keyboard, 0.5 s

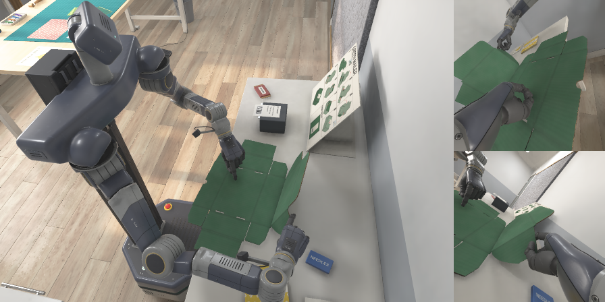R 123 904 439, 22 87 44, 40 -49 77, 0, tips 33 77 94, 28 112 120, 5 40 64, -10 37 59, -22 37 55. L -58 964 768, 7 99 -14, -44 15 88, 0, tips 33 -78 95, 27 -91 126, 6 -40 64, -10 -37 59, -22 -37 55. Base. Camera 973, -6 74 67, 100 8 0

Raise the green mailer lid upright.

R> a8 f25 w27 k2 j1 thumb 1 1 -1 index 1 0 0 L> a3 f25 w2 index 2 -11 -2
